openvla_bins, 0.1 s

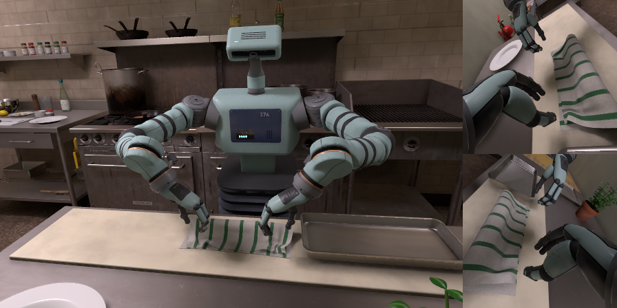R -88 166 724, 12 86 50, 83 19 -52, 34, tips 13 15 105, 18 62 105, 4 63 105. L 108 168 689, 3 86 52, 97 -15 20, 35, tips 13 -16 105, 18 -63 105, 3 -63 105. Base. Camera 477, -4 -95 -32

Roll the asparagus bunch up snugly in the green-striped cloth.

132 123 131 123 145 133 110 128 128 128 128 128 128 128 128 128 134 123 126 119 111 124 145 128 132 128 128 124 128 128 124 128 128 128 128
